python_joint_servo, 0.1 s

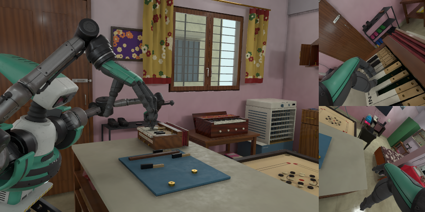R joints 142 56 -75 98 -88 105 -138, 482 -241 358, 0 0 -100, 100 0 0, 96, tips 15 -12 123, 21 106 124, 4 106 125, -13 107 122, -28 104 102. L joints 138 67 -126 47 64 -101 91, 444 732 112, -7 0 -100, 50 -87 -3, 9, tips 15 -34 124, 24 -57 126, 6 -58 126, -10 -41 60, -21 -40 54. Torso joints 146. Base. Camera 604 -878 466, -7 99 -13, 100 7 2
right.servo_j([2.479, 0.976, -1.305, 1.710, -1.530, 1.837, -2.401])
right.gripper.move(0.096)
right.move_thumb(0.015, -0.012, 0.123)
right.move_index(0.021, 0.106, 0.124)
right.move_middle(0.004, 0.106, 0.125)
right.move_ring(-0.013, 0.107, 0.122)
right.move_little(-0.028, 0.104, 0.102)
left.servo_j([2.409, 1.167, -2.203, 0.824, 1.117, -1.755, 1.580])
left.gripper.move(0.009)
left.move_thumb(0.015, -0.034, 0.124)
left.move_index(0.024, -0.057, 0.126)
left.move_middle(0.006, -0.058, 0.126)
left.move_ring(-0.010, -0.041, 0.060)
left.move_little(-0.021, -0.040, 0.054)
torso.move(0.146)
base.move(0.000, 0.000, 0.000)

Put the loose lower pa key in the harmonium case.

left.servo_j([2.406, 1.173, -2.203, 0.830, 1.116, -1.752, 1.583])
left.gripper.move(0.000)
left.move_thumb(0.016, -0.041, 0.122)
left.move_index(0.023, -0.053, 0.125)
left.move_middle(0.007, -0.055, 0.124)
left.move_ring(-0.010, -0.042, 0.059)
left.move_little(-0.021, -0.040, 0.053)
